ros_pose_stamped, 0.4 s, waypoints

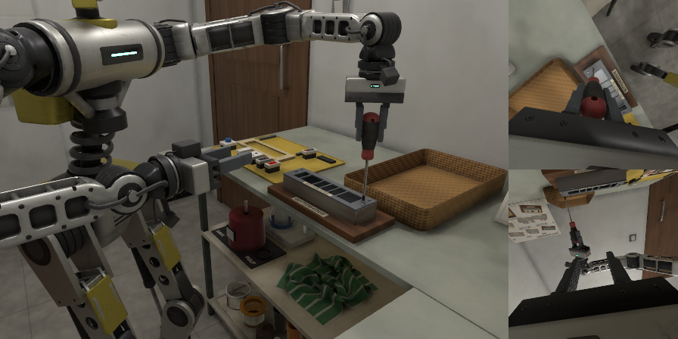R 358 -44 1029, 46 89 -1, -89 46 -5, 48. L 572 175 1023, 1 0 -100, -99 -12 -1, 33. Base. Camera 611 -598 1246, -34 86 -37, 93 36 -2
right_pose: {position: {x: 0.3584, y: -0.0445, z: 1.0288}, orientation: {x: -0.386, y: 0.595, z: 0.351, w: 0.611}}
right_gripper: {position: 0.0482}
left_pose: {position: {x: 0.5724, y: 0.1753, z: 1.0225}, orientation: {x: -0.749, y: 0.663, z: -0.003, w: 0.003}}
left_gripper: {position: 0.0325}
base: {forward: 0.0000, left: 0.0000, turn_left: 0.000}

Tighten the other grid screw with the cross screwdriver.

right_pose: {position: {x: 0.3590, y: -0.0443, z: 1.0284}, orientation: {x: -0.385, y: 0.596, z: 0.351, w: 0.611}}
left_pose: {position: {x: 0.5729, y: 0.1758, z: 1.0185}, orientation: {x: -0.345, y: 0.939, z: 0.001, w: 0.003}}
left_gripper: {position: 0.0000}
base: {forward: 0.0003, left: 0.0000, turn_left: 0.000}
